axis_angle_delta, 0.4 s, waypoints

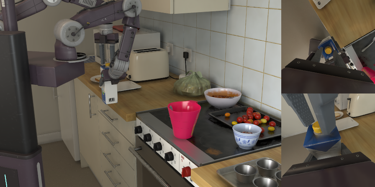R 392 -188 135, 62 57 -54, 68 -73 0, 67. L 378 -198 245, -1 0 -100, -2 -100 0, 42. Camera -1232 -1008 636, 89 35 -30, 36 -93 -2

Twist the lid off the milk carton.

right position: 0.0 0.0 0.1; gripper: 5.7
left position: 0.0 0.0 -0.7; rotation: 0.13 0.04 -0.99 0.3
